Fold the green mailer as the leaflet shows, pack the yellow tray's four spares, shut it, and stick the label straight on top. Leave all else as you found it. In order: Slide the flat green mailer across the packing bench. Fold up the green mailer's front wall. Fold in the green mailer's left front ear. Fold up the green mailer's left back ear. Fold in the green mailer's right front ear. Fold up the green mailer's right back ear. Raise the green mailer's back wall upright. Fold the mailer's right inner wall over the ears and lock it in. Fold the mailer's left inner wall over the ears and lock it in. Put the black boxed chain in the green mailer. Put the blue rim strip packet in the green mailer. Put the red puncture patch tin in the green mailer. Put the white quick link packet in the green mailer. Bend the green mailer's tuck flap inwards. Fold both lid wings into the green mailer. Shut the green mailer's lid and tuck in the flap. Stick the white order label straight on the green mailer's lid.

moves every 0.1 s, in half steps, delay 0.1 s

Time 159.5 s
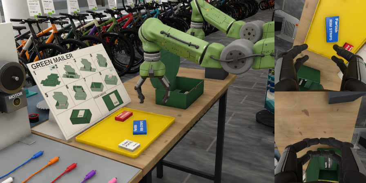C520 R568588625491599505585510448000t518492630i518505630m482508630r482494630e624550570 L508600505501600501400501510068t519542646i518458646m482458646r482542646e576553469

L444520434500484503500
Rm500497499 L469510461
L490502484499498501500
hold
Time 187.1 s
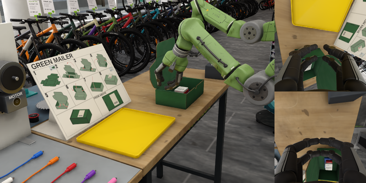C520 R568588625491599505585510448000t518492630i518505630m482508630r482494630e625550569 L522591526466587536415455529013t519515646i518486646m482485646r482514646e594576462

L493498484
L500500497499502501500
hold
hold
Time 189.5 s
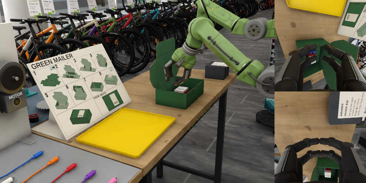C520 R578588643491599505586510450000t518492630i518505630m482507630r482494630e636550589 L533591540465585539420451535015t519516647i518484646m482484647r482515646e610577478

R477434450512500521500t500496500i500504500m500505500r500495500 L501554507
R467410431516500529500t500490501i500512501m500512501r500487501 L504540504
R462400420518500530500t500488502i500515501m500514501r500485501 L503512500
R456398411519500534500t500492501m500510501
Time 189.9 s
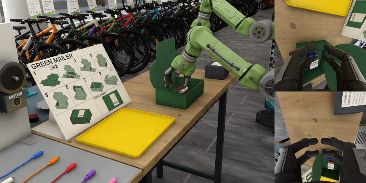C520 R571574632475596515583529452011t518485631i518512630m482515630r482486631e639551582 L533599541465585539420451535015t519516647i518484646m482484647r482515646e612579476

R452404413518500533500t500497499i500506500
R442422414511500520500m500501500r500498500
R431444417
R421470418494498494500r500501500
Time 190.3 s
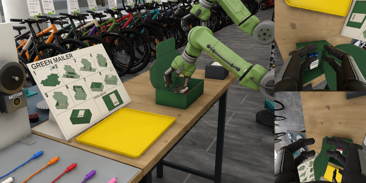C520 R560555614459588525576548456024t518480630i518520631m482521631r482478631e638552573 L533599541465585539420451535015t519516647i518484646m482484647r482515646e612579477

R417486419489498486500m500499500
R414492419489500483500
R419496422490500484500m500499500
R439506439492500489500 L503498497
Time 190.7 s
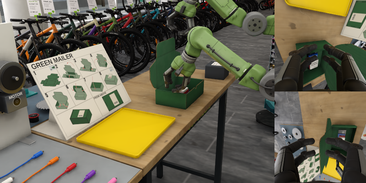C520 R541552597468593519580537453024t518480630i518520631m482521631r482479631e623541569 L532599541465585539420451535015t519516647i518484646m482484647r482515646e612579477

R461516460495500491500
R481514480
R494506494497498500500
hold
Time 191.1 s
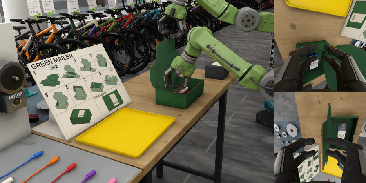C520 R533555589474595517582531452024t518480630i518520631m482520631r482479631e614536567 L532599540465585539420451535015t519516647i518484646m482484647r482515646e612579476

hold
hold
hold
hold
hold
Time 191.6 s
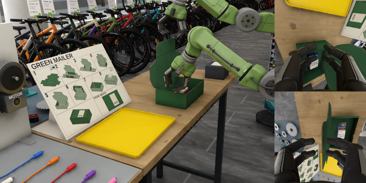C520 R533555589473595515582531452024t518480630i518520631m482520631r482479631e614536567 L532599540465585539420451535015t519516647i518484646m482484647r482515646e612579476

L504498501
R504498501 L504498504
hold
hold
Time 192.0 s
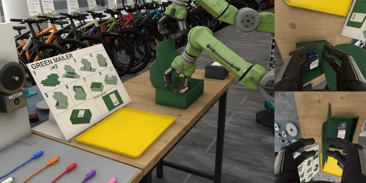C520 R533555589473595515582531452024t518480630i518520631m482520631r482479631e614536567 L533599541465585539420451535015t519516647i518484646m482484647r482515646e612579476

L503500500
hold
R503504500500502500500i500499499r500501499 L501504499
R504520501t500503499i500495498m500495498r500505498 L501516499501502501500
R504536504499502499500t500500501i500499500m500499500r500501500 L501528499
R503540503t500503499i500495498m500495498r500505498 L503532500
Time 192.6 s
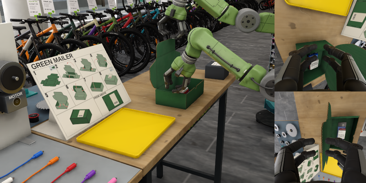C520 R534557589474595516582531452022t518480630i518519630m482519630r482481630e615538567 L533600541465585540420451535015t519516647i518484646m482484647r482515646e612579476

R503532500t500500501i500500501m500500501r500500501 L501526501500502500500
R503518500t500504500i500496501m500496501r500504501 L503514500
Rt500504500m500496501r500504501 L501508499500500500500
Rt500504500i500496500m500495500r500505500 Lm500493503
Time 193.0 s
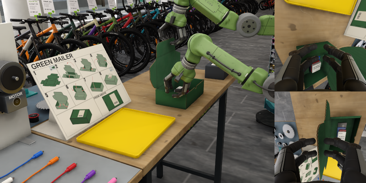C520 R534563590474595515582530451018t518482631i518516630m482517630r482483630e615542567 L533605541466585541421451536015t519516647i518484646m482490644r482515646e614580475

Rt500504500i500495500m500495500r500505500 Lm500491504
Rt500504500i500495500m500495500r500505500 Lm500490504
Ri500495500m500495500r500505500 Lm500489504
Rt500504500i500495500m500495500r500505500 Lm500488505
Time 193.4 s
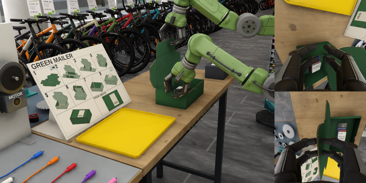C520 R534564590474595515582530451006t518488630i518511631m482510631r482490631e615542567 L533605541466585541421450536015t519516647i518484646m482489644r482515646e614580475

Rt500504500i500495500m500500499r500501500 Lm500487505
Rt500501499i500497498m500497498r500504498 Lm500486505
Rt500505496i500489493m500489493r500512492 Lm500485505
Rt500511491i500482486m500482488r500520486 Lm500485505
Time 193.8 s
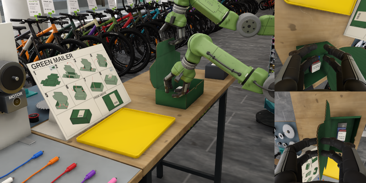C520 R534563590474595515582530451002t518490631i518508631m482508630r482491632e615542567 L533604541465584541421450536015t519516647i518484646m482489645r482515646e614580475

R506500497507500510500t500513490i500479483m500479485r500522483 Lm500484505
R514504492521500533500t500512491i500479484m500480486 Lm500483505
R523508486533500554500r500521485 Lm500483505
R527514485538500563500 Lm500482505
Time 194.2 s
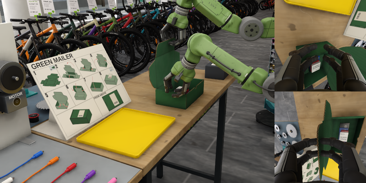C520 R535564589465591521578541453000t519492629i518507630m482507629r482492630e620549565 L532604541466584541421450536015t519516647i518484646m482488646r482515646e614580475

R523520489540502564500m500480487 Lm500481505
R516524493540502564500
R511526497540500564500 Lm500480505
R510528499540500567500 Lm500479505
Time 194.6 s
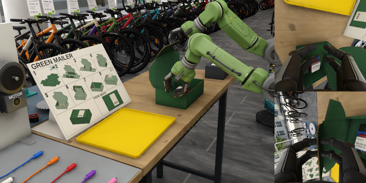C520 R538566587431558542550581470000t519492629i518507630m482507629r482492630e646572558 L532604541465584541421450535015t519516647i518484646m482487646r482515646e613580475

R508528500538502566500
R506526500534500559500 Lm500478504
R501524501533500552500
R499522501529500547500 Lm500477504
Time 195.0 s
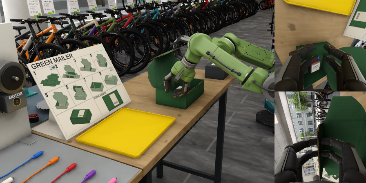C520 R540570587415511552509599494000t519492629i518507630m482507629r482492630e667583556 L532604541465584541421450535015t519516647i518484646m482487646r482515646e613580475

R496520501526500542500
R494518503525500540500 Lm500477505
R496510501516500529500
R499496499500500500500 Lm500477505
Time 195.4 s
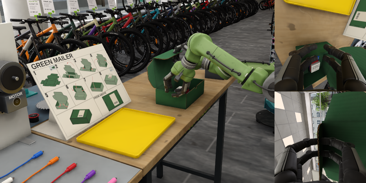C520 R539574587417475551479597513000t519492629i518507630m482507629r482492630e668587556 L532604541465584541421450535015t519516647i518484646m482486646r482515646e613580475

R501482499485500476500
R504474499479500464500 Lm500476505
R506472497474502459500
R506472497471502453500
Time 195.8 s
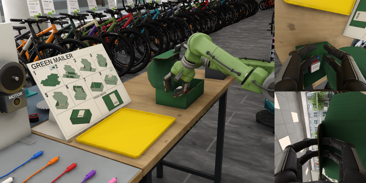C520 R539573587415489551491599506000t519492629i518507630m482507629r482492630e669586556 L532604541465584541421450535015t519516647i518484646m482485646r482515646e613580475

R506472494470500449500 Lm500476505
R507470493467498446500t500510493i500480484m500481488r500520486
R506476492477498459500t500505497i500489493m500490495r500510494 Lm500475505
R502486493489498480500t500499500i500499500m500499500r500501500
